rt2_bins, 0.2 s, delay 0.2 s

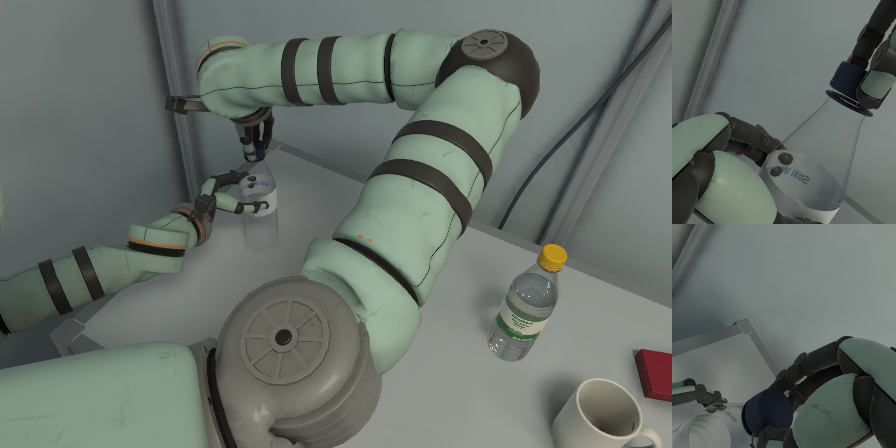R 542 -270 983, -1 0 -100, 88 -47 -1, 22, tips 13 22 104, 20 58 105, 4 55 104. L 540 -265 894, 16 -94 -31, -99 -17 0, 49, tips 13 -10 104, 18 -72 105, 4 -72 106. Camera -107 -184 1494, 66 -23 -72, -27 -96 5

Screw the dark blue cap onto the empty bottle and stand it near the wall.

0 128 128 128 128 127 128 230 128 130 127 128 126 127 128 128 128 128 128 128 128 128 128 88 128 132 128 128 125 128 128 125 128
